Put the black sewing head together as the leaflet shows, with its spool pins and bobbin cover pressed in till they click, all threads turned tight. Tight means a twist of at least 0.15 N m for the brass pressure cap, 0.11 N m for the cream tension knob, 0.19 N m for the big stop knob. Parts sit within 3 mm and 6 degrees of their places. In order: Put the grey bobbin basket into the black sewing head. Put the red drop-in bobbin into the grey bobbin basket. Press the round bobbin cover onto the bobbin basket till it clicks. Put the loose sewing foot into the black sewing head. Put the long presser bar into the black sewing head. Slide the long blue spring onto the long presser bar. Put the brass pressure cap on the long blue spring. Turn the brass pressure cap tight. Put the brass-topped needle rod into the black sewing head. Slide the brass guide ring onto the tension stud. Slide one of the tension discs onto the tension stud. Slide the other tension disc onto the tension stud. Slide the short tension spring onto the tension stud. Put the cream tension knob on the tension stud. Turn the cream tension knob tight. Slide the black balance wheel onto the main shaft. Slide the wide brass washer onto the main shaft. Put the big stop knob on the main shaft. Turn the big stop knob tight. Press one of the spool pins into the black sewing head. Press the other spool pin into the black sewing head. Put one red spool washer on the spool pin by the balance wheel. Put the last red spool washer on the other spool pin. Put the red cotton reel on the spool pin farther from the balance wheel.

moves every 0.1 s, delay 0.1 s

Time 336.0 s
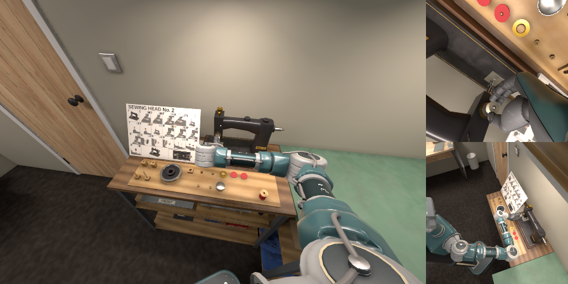C544 R505620379517500599485599503016t514530624i524561625m506561625r490540562l479540557e578592311 E479544

R500500499508499551500m500490496r500500497l501501498
R500501499508499551500r500500497l500500498
R500501499509499551500l500500498
R499501499509500551500r499501498l500500498
R498500499508499550500
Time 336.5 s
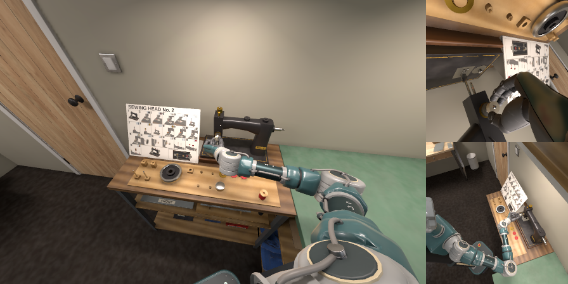C544 R505620379517500599413548514016t514531624i524561625m506561625r491540559l479540553e591600294 E479544

R498500499508499547500t502513496i499494498m500493497r500500499
R498500499507499540500t500503500i500499500m500499500r500499501l500500501e474558448
R499501499504500527500t499500500i500501500m500501500
R500500499501500502500t499500500i500502500m500502500r500500501
R500500500498500479500t500500499i500503500m500503500
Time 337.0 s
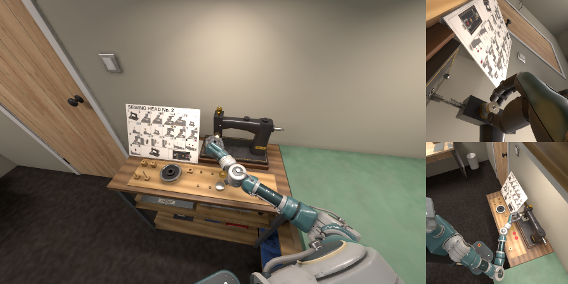C544 R505620379516501599403483516019t513528624i524562625m506562625r490540559l478540553e585619277 E479544

R500500500495501462500t501499499i500503500m500503500
R501501499493501454500t500497499i500504500m500504500
R501501498492501450500
R501500497491500449500
R500499497491500449500t500500501i500501500m500502500r500500502l500500502
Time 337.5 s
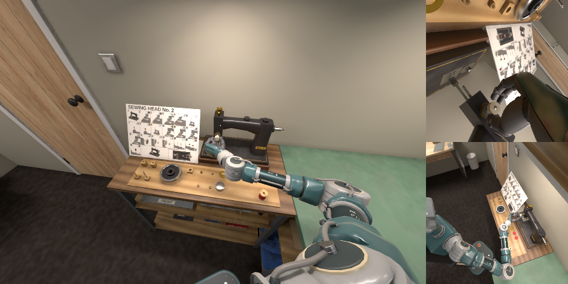C544 R505620379517499599416553515027t514525623i524567625m506567625r490540559l478540553e590595299 E479544

R499499498491500449500i500501500
R499499499491501449500t501501501r500501504
R498499499491501449500r500500504l500500502
R498499499492501449500t501500500i500501501r500501503
R498499499492500451500t500504500i500498501m500497500r500500503l501499504
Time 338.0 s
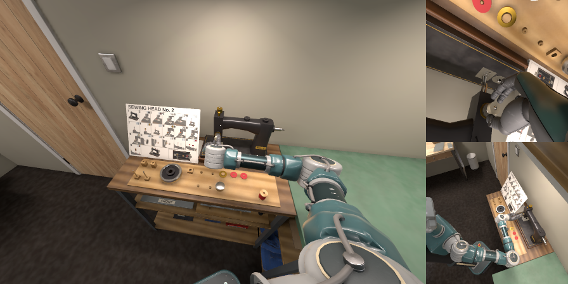C544 R506620379516500599490600502028t515525625i524568625m506568625r490540564l478540556e572590315 E479544

R499499498493501458500t500506500i500496500m500495500
R499498498495501468500i500494500m500495500
R498499499498501483500t500500499i500494500m500495500
R499500499499500494500t500499499i500494500m500495500
Rt500503499i500498499m500499499
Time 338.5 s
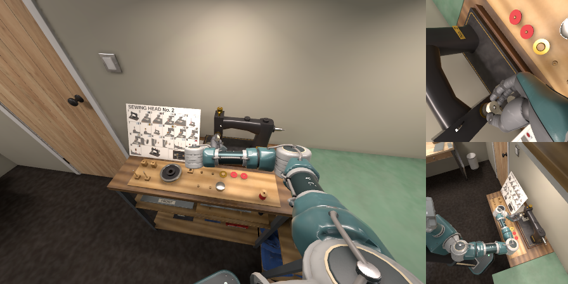C544 R506620379516500599545589493020t515528624i524563626m506563626r491540566l479539560e561588320 E479544

Rt501513497i499496498m500498498r500500499l500500499
R499499499501501503500t502521494i498493497m500495497r500500497l500500497
R499500499502501514500t502523493i498490497m500492497
R500500498504500526500r500500497l501500497
R500500498506499538500r500500497
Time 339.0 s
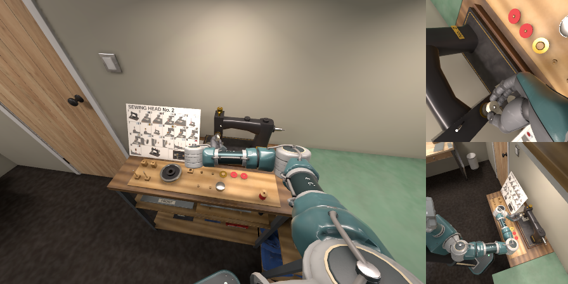C544 R506620379517501599534594494016t515530624i524562625m506562625r491540563l479539557e565589318 E479544

R500501499508500546500t503520493m499492496l500500498
R500501499508500551500r499500497l500500498
R500501499508500552500
R500501499509499552500t503521493m500493497r500501497l500501498
R499501499509499551500
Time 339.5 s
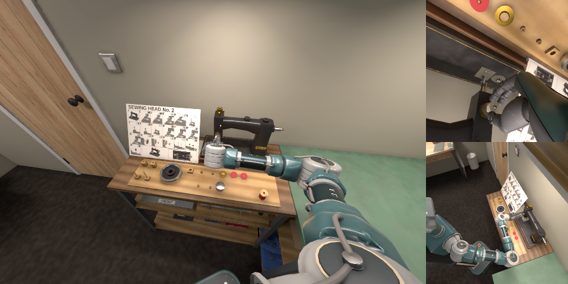C544 R506620379517501599454588508016t514530624i524561625m505561624r490540559l479540554e584593306 E479544

R499501499508499551500
R499500499508499551500m500492497r499501498l500501498
R498500499509499551500
R498499499509499549500t503516496i499492498m500494498r500501499l500500499
R498499499507499542500t501506498i499497499m500498499r500500501l500500501e480555450
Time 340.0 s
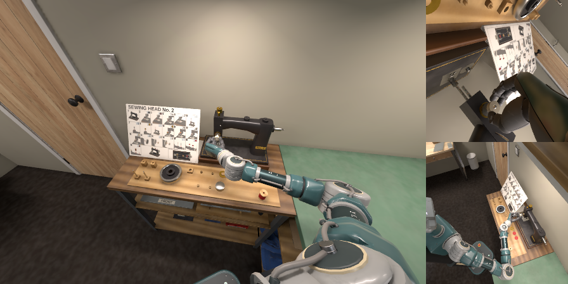C544 R505620379517501599403518517016t515530624i524561625m506561624r490541556l478541551e590608286 E479544

R499500499505499531500t499500500i500501500m500501500r501499501
R499500499502499507500t499499500i500502500m500502500l500500501
R499500499499500483500t500499500i500503500m500503500
R500499500496500465500i500503500m500503500
R501500499493501456500t500497499i500506500m500504500r500500502l501500501
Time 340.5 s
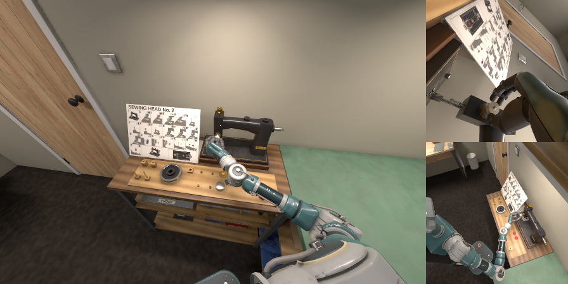C544 R505620380516500599401500516022t514527625i524564625m506564625r491541557l478541552e590609286 E479544

R502500498492501451500m500504500l501499504
R501500497491501449500t500498500i500503500r499500504l500500503
R500500498491500449500r499499504l500500503
R499499498491500449500m501501501l500500502
R499499499491500449500t501501500r500500502
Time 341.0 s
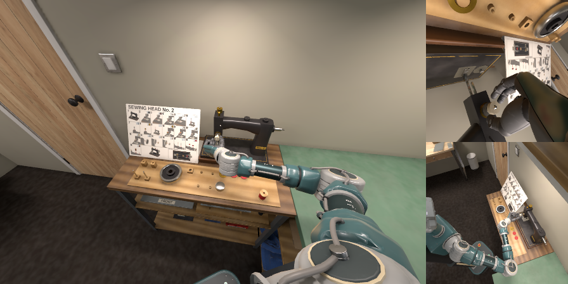C544 R506620379516500599437577511030t514524624i524569626m506568625r490540562l478541556e585592306 E479544

R499499499491500449500r500500502l500500502
R499499499492500449500r500500502
R498499498492501450500t500502500i500497500m500497500r500500503l501499502
R498499498493501456500t500504500i500494500m500494500
R498499499495501465500t500504500
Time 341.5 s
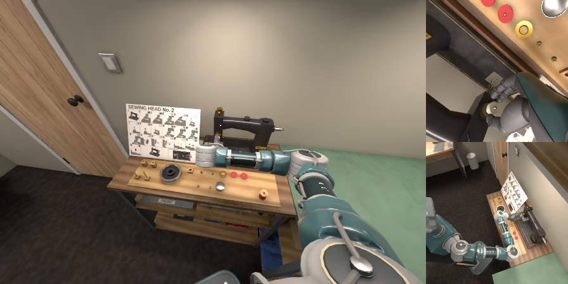C544 R505620379516500599521598496027t515526624i524567626m507567626r490540566l479540559e566589319 E479544

R499499499497501480500t500504501i500494500m500494500
R499499498499501492500t500499500i500494500m500494500
Rt500501500i499498500m500498500
R500499499501500502500t500509498i499497499m499496498r500501499
R499499499502500512500t501518495i498494497m499494496r500500497l500500497
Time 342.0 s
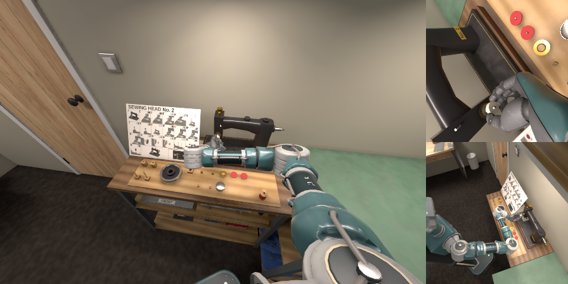C544 R505620378516500599545589492020t515527625i524561626m507562626r490540566l479540559e561588320 E479544

R500499499504500523500t502522493i498490496m499490495
R500500499506500536500r500500497
R500501499507499545500t502521493m500489495r500500497l501500498
R500500499508499550500i499490497r500500497l501501498
R500500499508499551500r500500497l500501498
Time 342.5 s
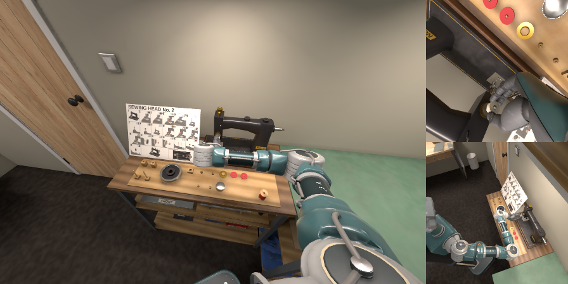C544 R506620379516500599491600501016t515530624i523560625m506561625r490540562l479540556e576591312 E479544

R499500499508500551500
R499500499508500551500r500501497l500500498
R499500499509499550500
R499500499509499550500t504521493l500501498
R499500499509499549500
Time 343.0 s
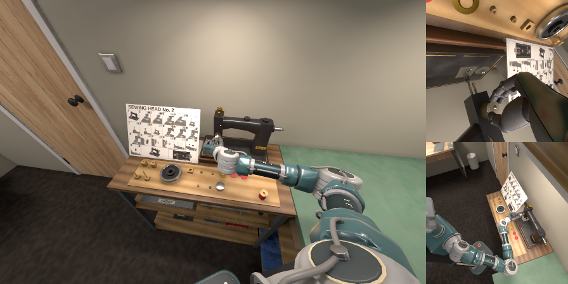C544 R505620379517500599417554514016t514530624i524560625m507562625r490541558l479541553e591597296 E479544

R498499499508499548500t503519494i498492497m499490496r500501499e497545456
R498499499507499542500t501509498i499496499m499495499
R499499499506499535500t499500500i500501500m500501500r500500501l500499501
R500500499503500514500t499499500r500499501
R499500499499501490500t499499500i500502500m500502500
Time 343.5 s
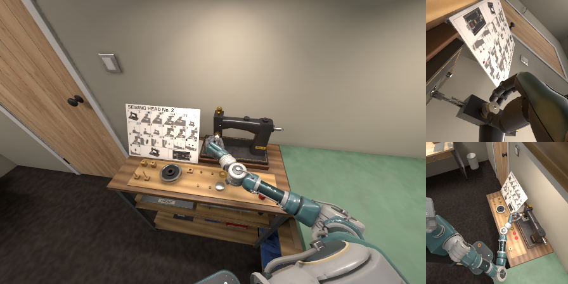C544 R505620379516501599403483516019t514528625i524561625m507563626r491541558l478541552e585619276 E479544

R499499500496501469500t500499500i500502500m500502500
R500500500494500458500t499497499i500504500m500504500
R502501499493500452500t500497499i500506500m500505500r500500503l500500502
R502500498492501449500r500500504
R501500497491501448500t501500500r500499503l501498503
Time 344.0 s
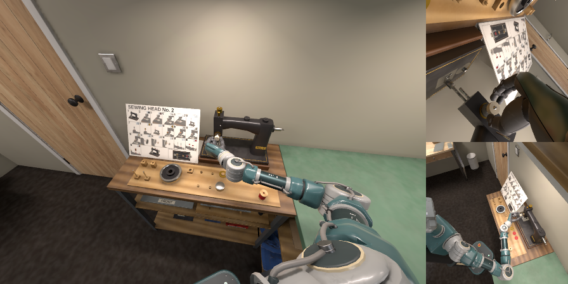C544 R505620379516499599412544515028t514524624i524566625m507568626r491540560l478540554e590596298 E479544

R499499498491500449500r500500502l501498503
R499499498491500449500r500500502l501499503
R499499499491500449500i499501500
R498499498491501449500r499500502l500500502
R498499499492501449500i500499500m500499500r499500503l500500502
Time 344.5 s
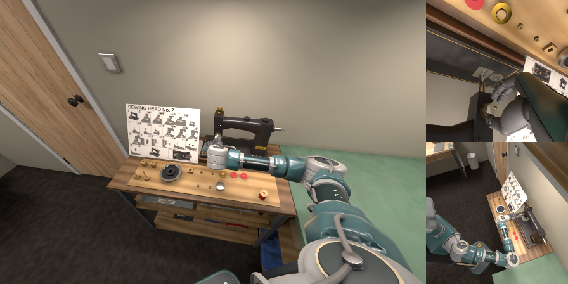C544 R506620379516500599481598503029t515524624i524569625m507569626r491540564l479539558e575590314 E479544

R498498499493501454500t500504500i500495500m500494500
R499498499494501462500
R499499498496501476500t500504500i500495500m500494499
R500500498498500489500t500504500i500495500m500494499
Ri500495500m500499499
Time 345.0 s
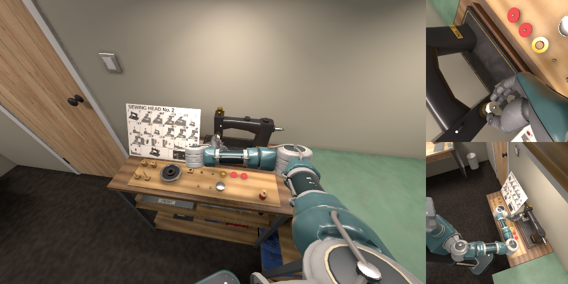C544 R506620379516500599544590493020t515528624i524563626m507563626r490540566l479539560e562588320 E479544

R500499499i500498499m500498499
R499499499502501508500t501512496i499496498m499494497r500501498l500501498
R499499499503501519500t502518494i499493497m499491496r500500497l501500497
R500500499505500532500t502513496i499494498m499492497l501500497
R500500498507500541500t502513496i499494498r500500497l501500497
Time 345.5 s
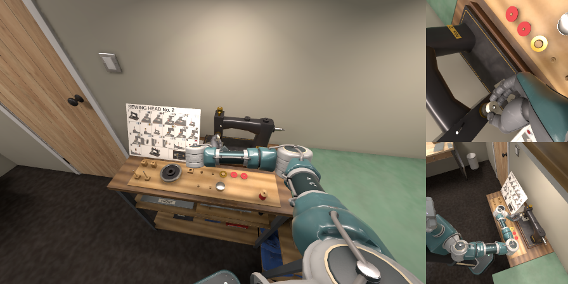C544 R506620379516501599529596495016t515530624i524561625m506562625r490540564l479539558e567589318 E479544

R500500498507500542500t502515496i498493498m500492497r500500497
R500500499506499537500t502518495i498492498m500491497r500500497l500500498
R500500498504499525500t503520494i498491497m500490496r500500497l500500498
Rl500501498
Rr500501497l500501498
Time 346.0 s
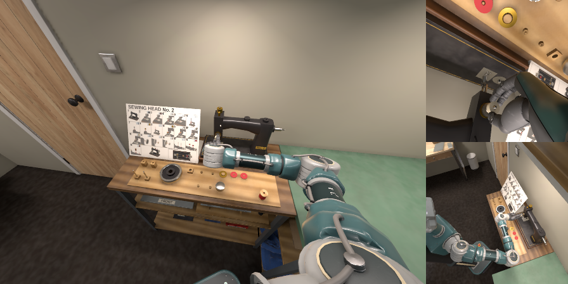C544 R505620379516501599471596504016t513530624i524560625m506561625r490540559l479539554e579591311 E479544

Rt505519494l500501498
hold
hold
R500500499501500507500t505521493r500501499l500501499
R500500499502500514500t505523492i498490497m500489495
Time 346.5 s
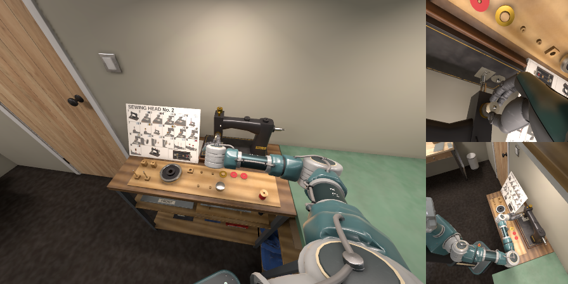C544 R506620379516500599470595504016t514530624i524560625m506561625r490541557l478541552e580591310 E479544

R500500499503500517500r500502499
R500500499503500517500
R500500499503500517500
R500500499503500517500
R500500499503500517500
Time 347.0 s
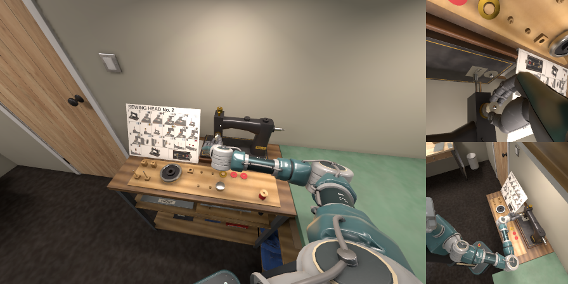C544 R505620379516500599444582509016t514530624i523560625m506561625r490543556l478542551e586592305 E479544

R500500499503500517500
R500500499503500517500
R500500499503500517500
R500500499503500518500e509503489
R500500499503500517500
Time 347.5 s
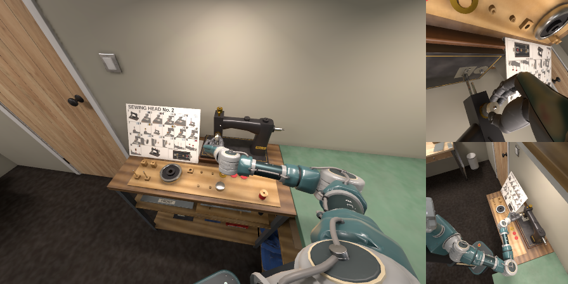C544 R505620379516500599422562512016t513530624i523560625m506561625r490543556l478542551e590594299 E479544

R500500499502500510500
R500500499501500504500
Rt508523492i498490496
hold
R500500499500500501500
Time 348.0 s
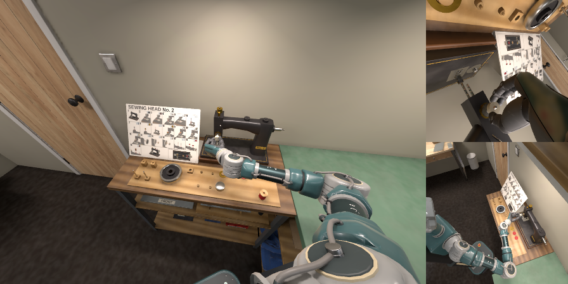C544 R505620379516500599415551514015t513530624i523560625m506561625r490543556l478542551e591595298 E479544

R500500499501500504500
R500500499501500508500
R499500499502500511500
R499500499502500512500t509523491
R499500499502500512500
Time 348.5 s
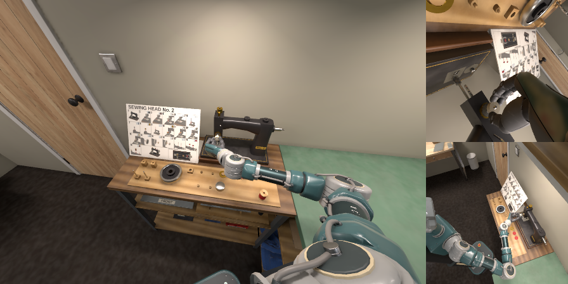C544 R505620379516500599410541514015t513530624i523560625m506561625r490543556l478542551e592598295 E479544

R499500499502500511500
R499500499502500511500
R500500499502500511500
hold
hold
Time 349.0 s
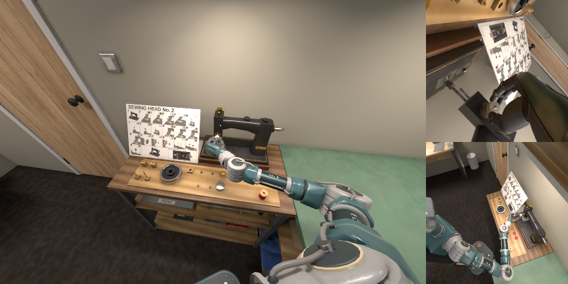C544 R505620380516500599404523515015t513531623i523560625m506562625r490543556l478542551e592602290 E479544

hold
R499500499501500505500
R499500499501500508500t510523492m499488495
R499500499501501510500
R499500499501501510500
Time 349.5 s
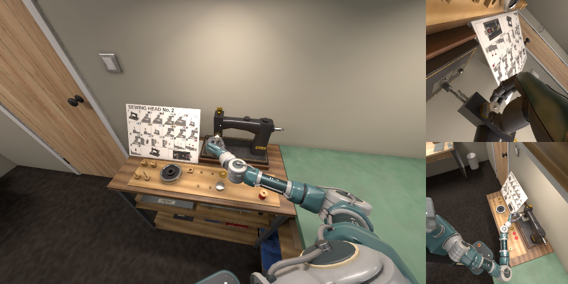C544 R505620380516501599402514516015t513531624i523560625m505561625r490543556l478542551e591605288 E479544

R499500499502500510500
R499500499502500509500e496511490
R499500499502500509500
R499500499501500509500
R499500499501500507500
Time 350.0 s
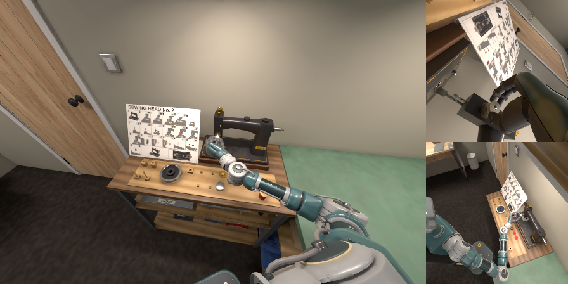C544 R505620380516500599401499516015t513531624i523560625m505561625r490543556l478542551e589611283 E479544

hold
hold
hold
R499499499501500503500
R499499499501500506500
R499499499501500507500
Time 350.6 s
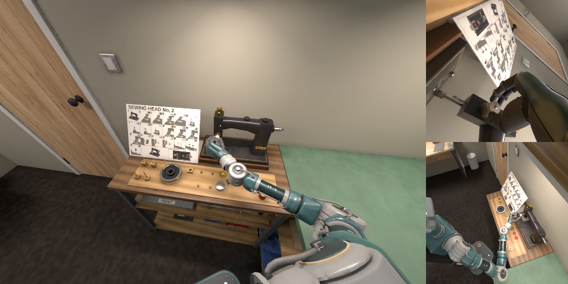C544 R505620380516500599401494516015t513531624i523560625m505561625r490543556l478542551e588614281 E479544

R499499499501500507500
R499499499501500507500t511523491i498489496
R499499499501500507500
hold
hold
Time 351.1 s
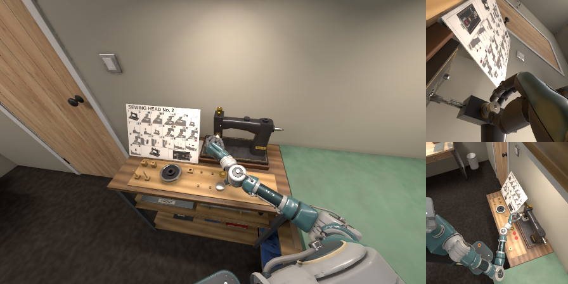C544 R505620380516501599403483516015t513531623i524560625m505561625r490543556l478542551e585619276 E479544

hold
Rt506512497i499494498m500494498
Rt500499500i500499500m500499500
Ri500501500m500501500
Rt501499500i500502500m500502500
Rt501499500i500503500m500502500
Rt501498500i500503500m500503500
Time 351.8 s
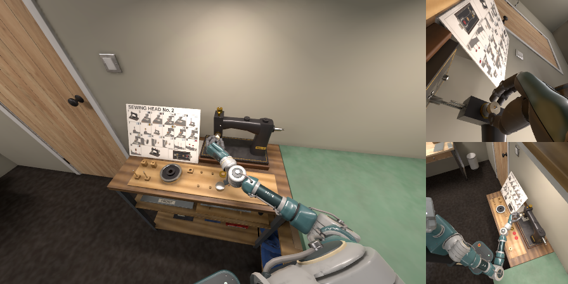C544 R505621380516501599403482516020t513528624i524562625m505564626r490543556l478542551e585619276 E479544

R499499499t502493500i500509500m500507500r500500503l500499503
Rt502495500i499507500r500499504
Rm501504499r500498507l501498506
hold
Rm501500500r499501503l500500503
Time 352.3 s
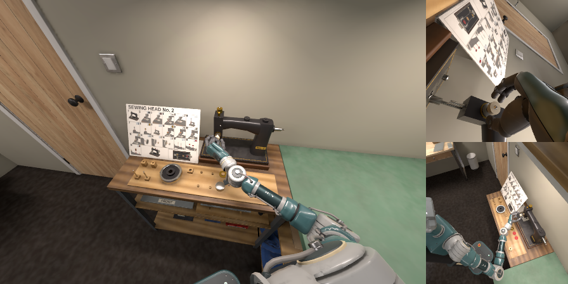C544 R505621380516501599403482516033t515523624i523570625m506571625r490541562l478540556e584619276 E479544

Rr500500502l500500502
hold
hold
R498499491r500499501l501500501
R497499482
R495499470t500501501r500500501
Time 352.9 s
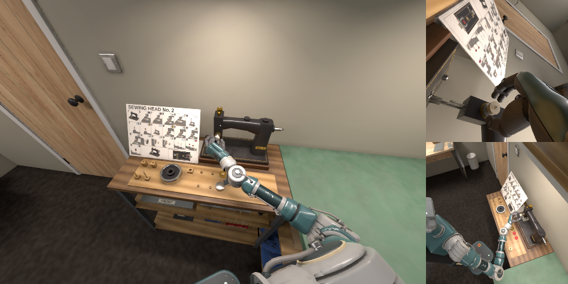C544 R505620378516501599403482516033t515522624i523570625m506571625r490540565l479539559e585619274 E479544

R494499463e508501483
R493500458e508502480
R493500459e507502480
R494500467e505502483
R496499476e503501487
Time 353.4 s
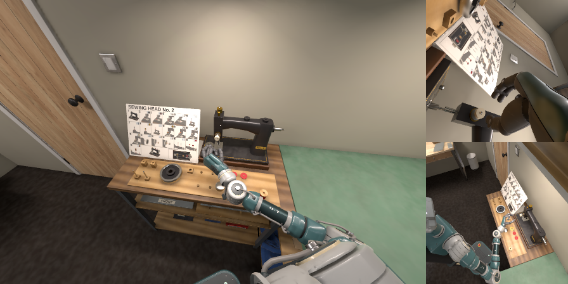C544 R502620359516501599403482516032t515523625i523570625m506571625r490540566l479539560e589620266 E479544

R498499487e502501493
Re501500497
hold
hold
B501500499
B505499489
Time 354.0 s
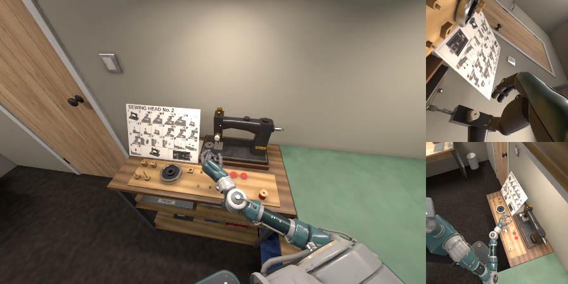C544 R501620355516501599403482516032t515523625i523570625m506571625r490540566l479539560e589620264 E479544

B514497472
B522494454
B526493448
R499501501 B523494454
B515497471
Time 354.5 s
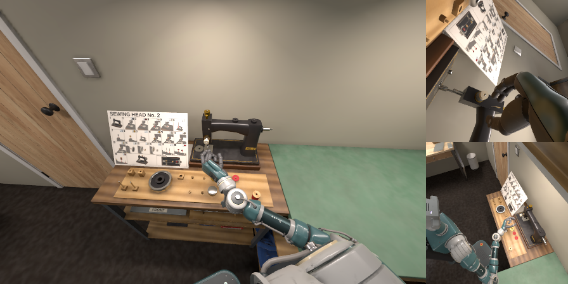C544 R502620355516501599403482516032t515523625i523570625m506571625r490540566l479539560e590620263 E479544

hold
hold
hold
hold
hold
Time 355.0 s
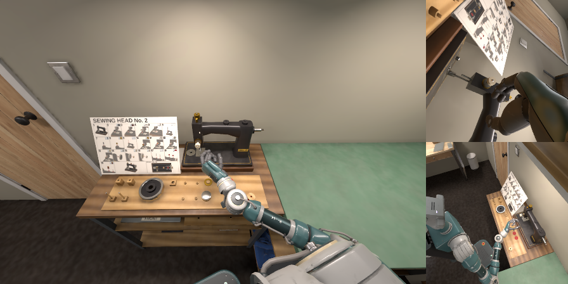C544 R501620355516501599403482516032t515523625i523570625m506571625r490540566l479539560e589620264 E479544

hold
hold
hold
hold
Re506493509
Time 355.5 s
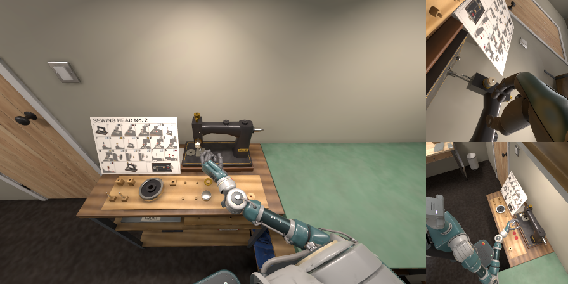C544 R501620355516501599403482516032t515523625i523570625m506571625r490540566l479539560e589620264 E479544

Re510486518
Re512481524
Re511480524
Re508485518
hold
